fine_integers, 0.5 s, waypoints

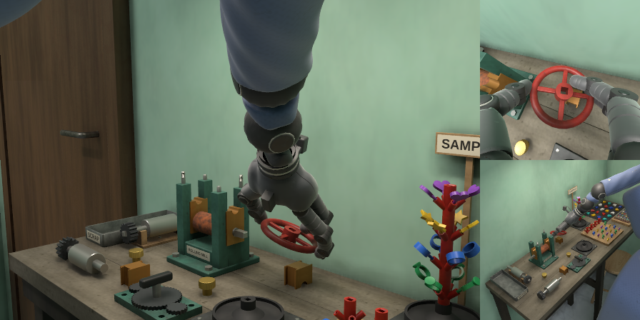R 757 -161 920, 48 49 -73, 46 -85 -26, 79, tips 0 -56 176, 15 25 174, -15 67 177. Camera 226 -844 1172, 53 83 -15, 84 -54 -1
75718,-16064,91989,-25420,-5151,-8523,7924,0,-5611,17627,1517,2460,17429,-1517,6667,17715

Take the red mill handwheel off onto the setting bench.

76465,-17150,90074,-25059,-9979,-11587,6470,0,-2966,17282,1517,2476,17431,-1517,2747,17420
